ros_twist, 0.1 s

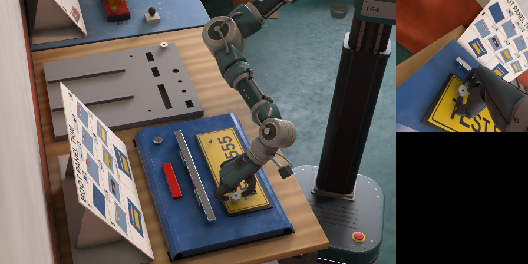R 566 -281 45, -3 -1 -100, 54 -84 -1, 19, tips 17 24 107, 17 71 108, 7 43 73, -10 40 64, -21 39 58. Base. Camera 1623 -111 1271, -71 -18 -68, -26 97 1

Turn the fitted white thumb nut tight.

twist: {linear: {x: 0.005, y: 0.006, z: -0.001}, angular: {x: 0.01, y: 0.03, z: 2.11}}
gripper: {position: 0.019}
thumb: {thumb_x: 0.000, thumb_y: 0.000, thumb_z: 0.000}
index: {index_x: 0.000, index_y: 0.000, index_z: 0.000}
middle: {middle_x: 0.000, middle_y: 0.000, middle_z: 0.000}
ring: {ring_x: 0.000, ring_y: 0.000, ring_z: 0.000}
little: {little_x: 0.000, little_y: 0.000, little_z: 0.000}
cmd_vel: {linear: {x: 0.000, y: 0.000}, angular: {z: 0.00}}
